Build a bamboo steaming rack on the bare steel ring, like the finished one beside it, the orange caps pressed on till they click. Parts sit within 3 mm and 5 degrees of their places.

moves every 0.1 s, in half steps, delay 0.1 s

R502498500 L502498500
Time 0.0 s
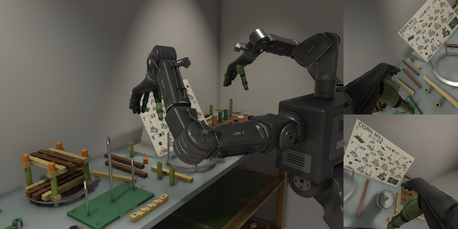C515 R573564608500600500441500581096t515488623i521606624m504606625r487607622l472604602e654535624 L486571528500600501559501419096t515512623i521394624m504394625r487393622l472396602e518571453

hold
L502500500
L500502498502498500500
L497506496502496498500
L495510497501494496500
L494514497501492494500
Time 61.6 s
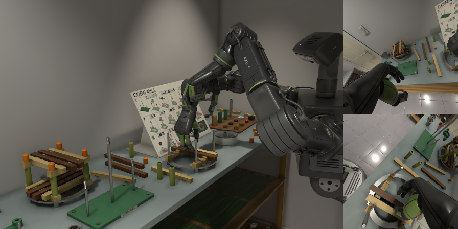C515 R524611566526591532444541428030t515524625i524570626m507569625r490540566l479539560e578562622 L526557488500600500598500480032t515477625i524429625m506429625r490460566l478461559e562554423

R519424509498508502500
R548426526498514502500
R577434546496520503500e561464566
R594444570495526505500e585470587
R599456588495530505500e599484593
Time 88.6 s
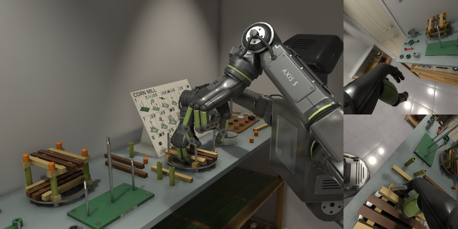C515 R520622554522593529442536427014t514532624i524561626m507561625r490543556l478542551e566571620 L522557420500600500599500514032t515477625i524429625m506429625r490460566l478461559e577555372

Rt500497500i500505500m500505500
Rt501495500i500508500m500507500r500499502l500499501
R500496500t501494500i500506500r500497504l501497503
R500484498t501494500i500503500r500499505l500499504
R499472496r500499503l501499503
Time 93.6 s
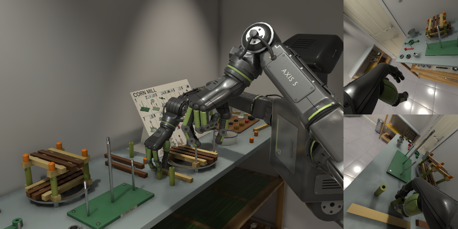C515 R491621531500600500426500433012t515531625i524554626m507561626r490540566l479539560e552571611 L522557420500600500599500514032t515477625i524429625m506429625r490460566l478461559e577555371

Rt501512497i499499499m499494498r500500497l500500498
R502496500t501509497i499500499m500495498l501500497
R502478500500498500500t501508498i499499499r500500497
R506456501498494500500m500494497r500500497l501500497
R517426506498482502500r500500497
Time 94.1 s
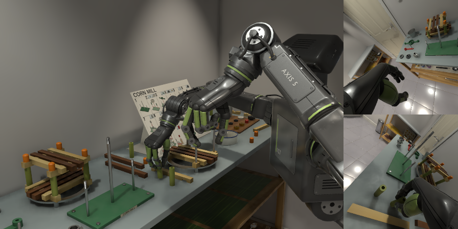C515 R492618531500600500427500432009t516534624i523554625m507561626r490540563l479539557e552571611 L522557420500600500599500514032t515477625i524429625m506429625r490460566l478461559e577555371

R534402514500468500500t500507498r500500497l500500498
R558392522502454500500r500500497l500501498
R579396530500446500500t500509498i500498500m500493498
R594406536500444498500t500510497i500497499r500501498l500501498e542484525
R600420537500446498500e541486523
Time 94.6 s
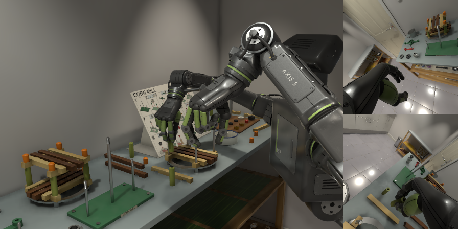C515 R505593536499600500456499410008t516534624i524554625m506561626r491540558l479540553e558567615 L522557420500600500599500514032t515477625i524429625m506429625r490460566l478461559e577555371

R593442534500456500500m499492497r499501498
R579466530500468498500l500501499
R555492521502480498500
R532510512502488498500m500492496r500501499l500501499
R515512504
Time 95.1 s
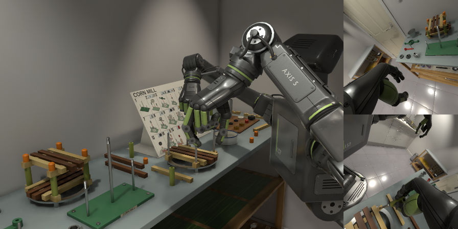C515 R525584544499600500485500401007t516535624i524553625m506561626r490541557l478541552e568566621 L522557420500600500599500514032t515477625i524429625m506429625r490460566l478461559e577555371

hold
hold
hold
hold
R505502503497500505500
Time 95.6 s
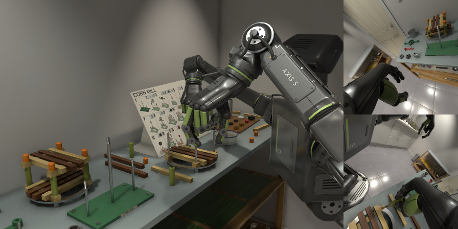C515 R526585544500600500487500401007t516534624i524553625m506561626r490542556l478541551e569567621 L522557420500600500599500514032t515477625i524429625m506429625r490460566l478461559e577555371

R507504507493500507500
R507506507493500507500
R505506503495500505500t499509497i499499500r500501500
R502506502
R500506500500500502500
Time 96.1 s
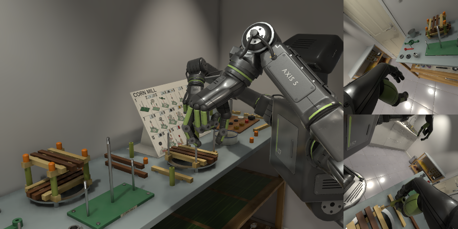C515 R527586545495600496487495401008t516534624i524553625m506561626r490543556l478541551e574569624 L522557420500600500599500514032t515477625i524429625m506429625r490460566l478461559e577555371

R498508498
R497510496
R500512498
R502512500
hold
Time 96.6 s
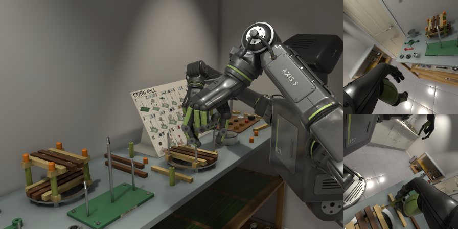C515 R527589545495600496487495401008t515534624i523553625m506561626r490543556l478541551e574570624 L522557420500600500599500514032t515477625i524429625m506429625r490460566l478461559e577555371

hold
hold
hold
hold
R502516500
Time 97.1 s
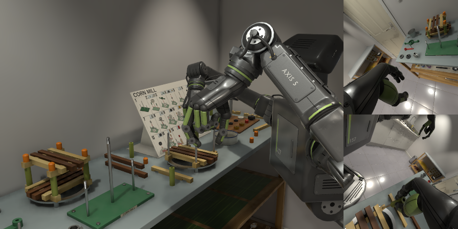C515 R527590545495600496487495401008t515534624i523553625m506561626r490543556l478541551e574571624 L522557420500600500599500514032t515477625i524429625m506429625r490460566l478461559e577555371

R502534500
R502552502
R500562502
R500564500
R502558500
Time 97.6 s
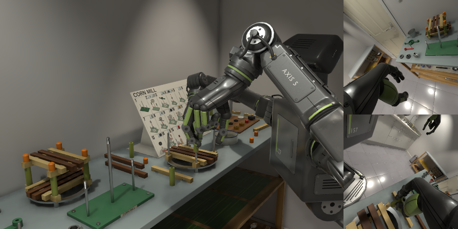C515 R527602545495600496487495401008t515534624i523553625m506561626r490543556l478541551e577574625 L522557420500600500599500514032t515477625i524429625m506429625r490460566l478461559e577555371

R502542500
R502528500
R502514502
hold
R502498500
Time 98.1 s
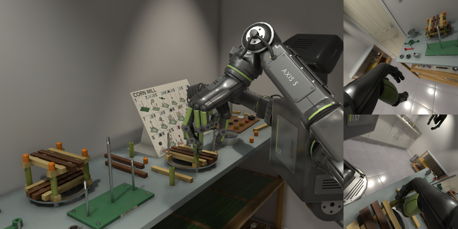C515 R527611545495600496487495401008t515535624i523553625m506561626r490543556l478541551e579577626 L522557420500600500599500514032t515477625i524429625m506429625r490460566l478461559e577555371

hold
Rt500506498i500499500m500494497
Rt500502499i500499500m500498499
R502500500t500499500i500501500m500501500
Rt500497500i500504500m500503500
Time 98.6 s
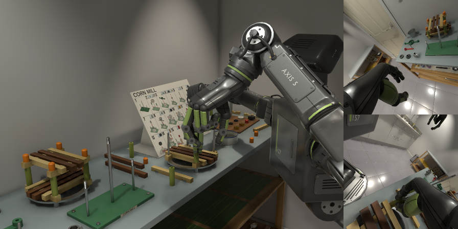C515 R527611545495600496487495401009t515534624i523553625m506562626r490543556l478541551e579577626 L522557420500600500599500514032t515477625i524429625m506429625r490460566l478461559e577555371

Rt500495500i500506500m500505500
R500494500t500484500i500521500m500516499r500499502l500500503
R498486500t500487500m500512499r500498506l500499503
R498466500500506500500m500507500r500499504l501498506
R496450503500512500500l500499503
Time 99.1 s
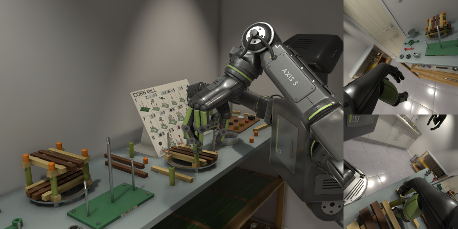C515 R527609545495600496486495401040t514520624i523573625m506576625r490541560l478541554e579576626 L522557420500600500599500514032t515477625i524429625m506429625r490460566l478461559e577555371

R489442508500518502500r500500502l500500503e500482498
R480442513502522502500l500500502e498480498
R466446519502530502500r500500502e496484499
R453450527503536504500r500500502e491484495
R437452539505548503500r500500502l501500501
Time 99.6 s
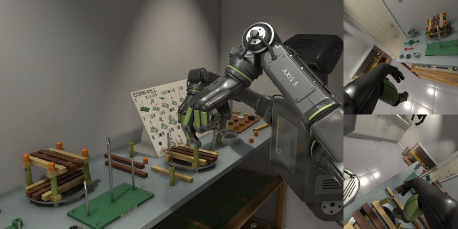C515 R521594549493600498466496406042t514518624i523575625m506576625r490541563l478540558e578573625 L522557420500600500599500514032t515477625i524429625m506429625r490460566l478461559e578555371

R422458549505558503500
R412468552505566505500r500500502l500500501
R408478553507568505500r500499501
R408490553508568503500r500499501
R408500553508568503500
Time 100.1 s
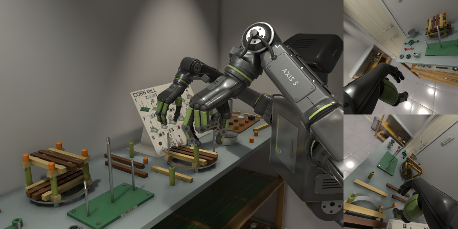C515 R499586562491599507421497439042t514518624i523575625m506576625r490541565l478539559e573568623 L522557420500600500599500514032t515477625i524429625m506429625r490460566l478461559e578555371

R409508555508568503500e458480475
R407518555508568501500e454478470
R405530557508568501500e445484463
R407542557508566499500e438490456
R416556550508558499500
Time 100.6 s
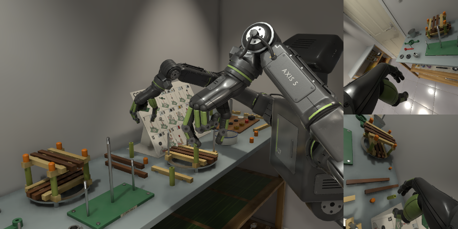C515 R474590577499599516400500497042t514518624i523575625m506576625r490540566l478539559e560563615 L522557420500600500599500514032t515477625i524429625m506429625r490460566l478461559e578555371

R431562540508548501500
R455562528506534501500
R478554517502520500500
R493546507502510500500
R500536502
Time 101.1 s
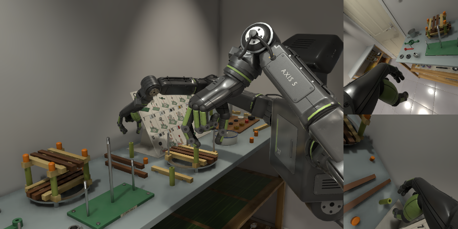C515 R461605585506598518405500530042t514518624i523575625m506576625r490540566l478539559e549565607 L522557420500600500599500514032t515477625i524429625m506429625r490460566l478461559e578555371

R502520500
R502506500
hold
hold
hold
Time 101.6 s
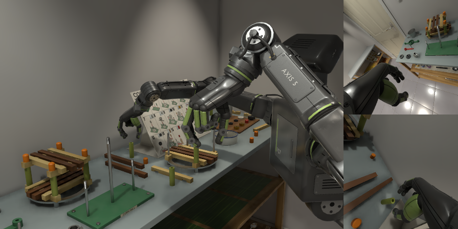C515 R461609585506598519405500531042t514518624i523575625m506576625r490540566l478539559e548568607 L522557420500600500599500514032t515477625i524429625m506429625r490460566l478461559e578555371

hold
R497512496t501504501i500496501m500495500
R495526493498500500500
R497540494t500504500i500495500m500494500e496512499
R499544496t500505500i500493500m500494500e498512500
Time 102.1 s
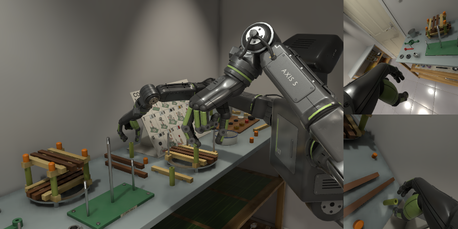C515 R460613584506598518405500531035t515521625i523572626m506571626r490540566l478539559e547569606 L522557420500600500599500514032t515477625i524429625m506429625r490460566l478461559e578555371

R502536500t500505500i500493500m500494500e500512502
R502522500t500504500i500494500m500494500e502506502
R502512500t500505500i500493500m500494500e500502500
R502504500t500505500i500493500m500494500e500502500
Rt500505500i500493500m500494500
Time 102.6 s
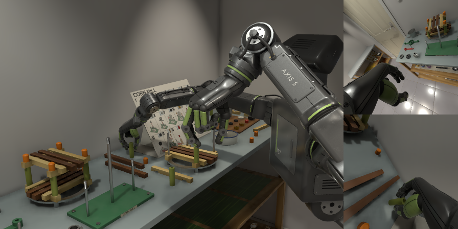C515 R459621584506598518405500531019t515528625i523562626m506562626r490540566l478539559e547571607 L522557420500600500599500514032t515477625i524429625m506429625r490460566l478461559e578555371

Rt500505500i500493500m500494500
Rt500501499i500493499m500499499
Rt500504499i500498499m500498499
Rt500509498i499498499m500496498r500500499l501500499
Rt501510498r500500497l501500497
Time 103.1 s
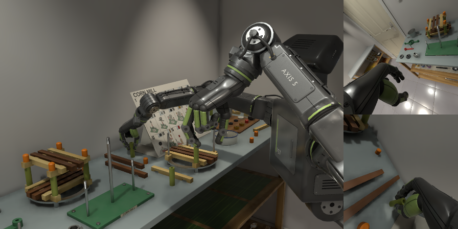C515 R459621584506598518405500531011t515530625i524554626m507559626r490540566l478539559e547571607 L522557420500600500599500514032t515477625i524429625m506429625r490460566l478461559e577555372

Rt500509498i500497499m499494498
Rr500500497
Rt500507498r500500497l500500498
Rm500493497l500500498
Rr500500497l500500498
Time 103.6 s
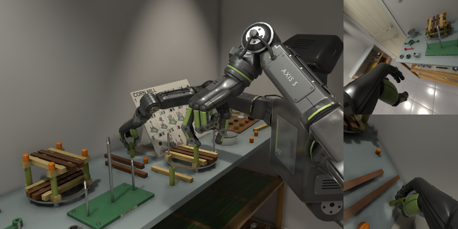C515 R460621584506598518405500531009t516532624i524553625m506559626r490540561l479540556e547571607 L522557420500600500599500514032t515477625i524429625m506429625r490460566l478461559e577555372

Rl500501498
hold
Ri499499500r499501499l500501498
hold
hold
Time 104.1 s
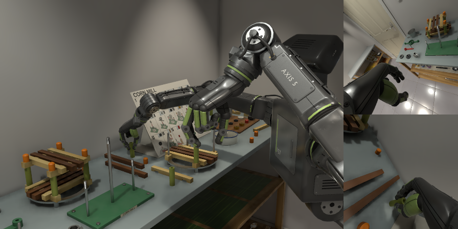C515 R460621584506598518405500531009t516532624i524553625m506559626r490541559l478541553e547571607 L522557420500600500599500514032t515477625i524429625m506429625r490460566l478461559e577555372

Rr500501499
hold
hold
hold
hold
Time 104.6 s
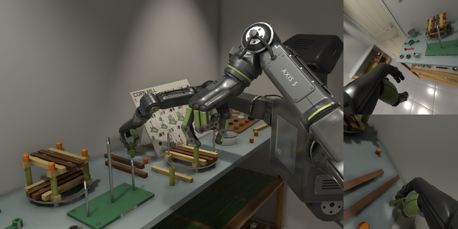C515 R459621584506598518405500531009t516532624i523553625m506559626r490542558l478541552e547571607 L522557420500600500599500514032t515477625i524429625m506429625r490460566l478461559e577555372

hold
R502478500
R502456500
R502432500
R506414497500498500500
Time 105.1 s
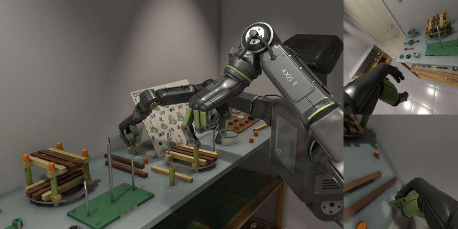C515 R460615584506598518405500531009t516532624i523553625m506559626r490542558l478541552e547570607 L522557420500600500599500514032t515477625i524429625m506429625r490460566l478461559e577555372

R526406486498490500500t499507498i500499499r500501500
R551408473498484500500
R580416463496478501500e542474531
R597424453494474501500t499509498m500493497r500500499e551476535
R608434447494472501500t499510497m500492496l500501499e551484533
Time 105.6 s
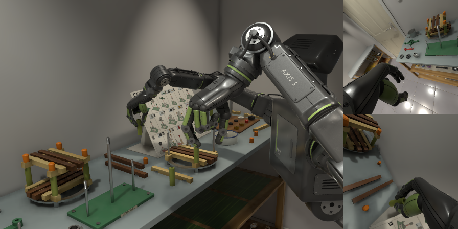C515 R472592578503599517402500518009t516532624i524553625m506559626r490542558l478541552e553563610 L522557420500600500599500514032t515477625i524429625m506429625r490460566l478461559e578555371

R610446445494474499500t499511497r500501499e546490528
R600466450496478499500m499491496r500501499e539494523
R583482458496484499500t499510497m499492497
R558500470496490499500
R534514481498494498500m500491496
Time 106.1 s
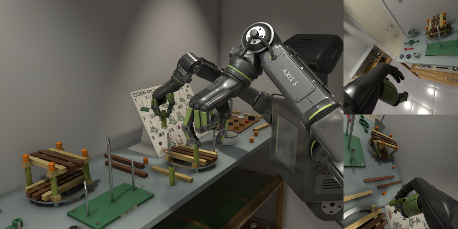C515 R497582565499599514400499498009t515533624i524553625m506559626r490543556l478542551e565560617 L522557420500600500599500514032t515477625i524429625m506429625r490460566l478461559e577555371

R515514492
hold
hold
hold
hold
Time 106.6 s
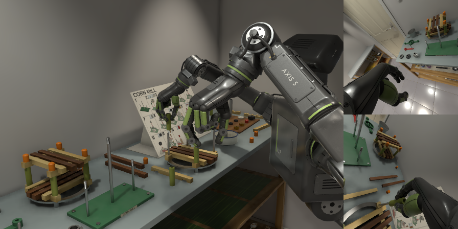C515 R500585563499599513400500496009t515533624i524553625m507559626r490543556l478542551e566561618 L522557420500600500599500514032t515477625i524429625m506429625r490460566l478461559e577555371

R502504498502500502500
R501510494505500505500
R501512494
R502510498
R499508504
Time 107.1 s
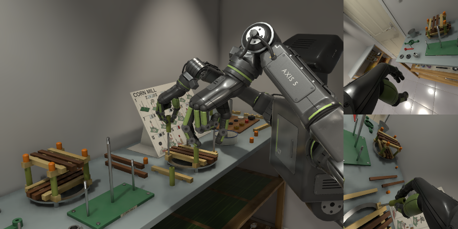C515 R500587563497599515400498496009t515533624i524553625m507559626r490543556l478542551e566562618 L522557420500600500599500514032t515477625i524429625m506429625r490460566l478461559e577555371

R499510506
R500512502
R502512500
hold
R502500500
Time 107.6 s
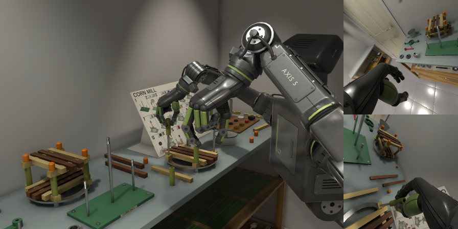C515 R500590563497599515400498496009t515533624i524553625m507559626r490543556l478542551e566563619 L522557420500600500599500514032t515477625i524429625m506429625r490460566l478461559e578555371

hold
hold
hold
R502514500
R502532500
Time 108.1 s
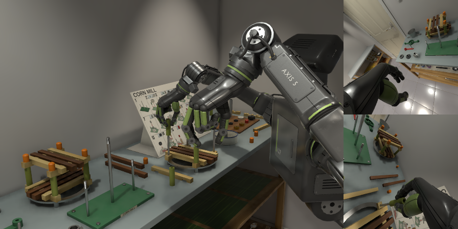C515 R500590563497599515400497496009t515533624i524553625m507559626r490543556l478542551e566563619 L522557420500600500599500514032t515477625i524429625m506429625r490460566l478461559e578555371

R502552500
R502562500
R502564500
R502558500
R502542498
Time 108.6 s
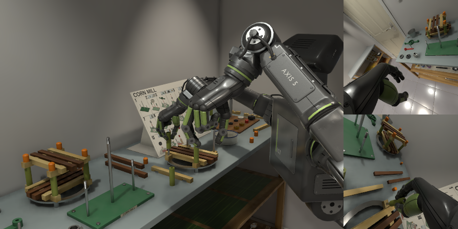C515 R499605563497599515400498496009t515533624i524553625m507559626r490543556l478542551e568568621 L522557420500600500599500514032t515477625i524429625m506429625r490460566l478461559e577555371

R502526500
R502512500
R502502500t501510497
hold
hold
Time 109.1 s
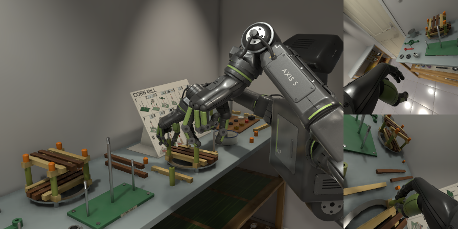C515 R500610563497599515400497496008t515533624i524553625m507559626r490543556l478542551e568571621 L522557420500600500599500514032t515477625i524429625m506429625r490460566l478461559e578555371

R502500500t500505499m499495498
Rt499500500i500499500m500500501
Rt499498500i500502500m500502500
Rt499496500i500505500m501504500
R500492500t500490500i502515500m500511499r500499502l500499501
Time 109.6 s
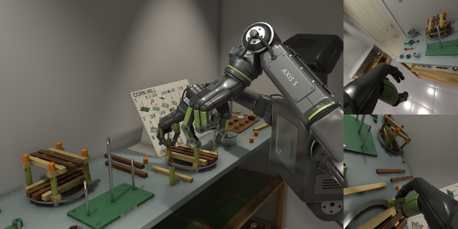C515 R500611563497599515400498496012t515531625i524554625m507561627r490543556l478542551e568571621 L522557420500600500599500514032t515477625i524429625m506429625r490460566l478461559e578555371

R500486500t500485500i500518500m500516499r500498504l500500503e500488498
R500474498500498500500t500490500i500516500m499512499l500499504
R501466492500494500500i499509500m500505499r500497504l501497504
R504468471498488500500r500498504l501498505
R505474449496478499500
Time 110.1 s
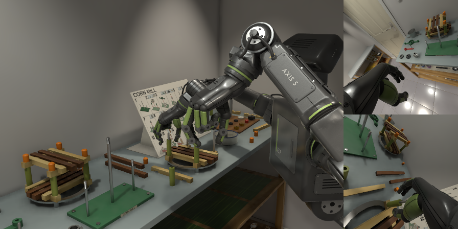C515 R500605562497599515400498493042t515518625i524575625m507576625r490540561l478539556e568568621 L522557420500600500599500514032t515477625i524429625m506429625r490460566l478461559e578555371

R505482419492462497500r500500502
R506490396489450495500r500500502l500500502
R507502386489444493500e456490472
R507512388487442494500r500501501e453494464
R507518402489450493500r500501501
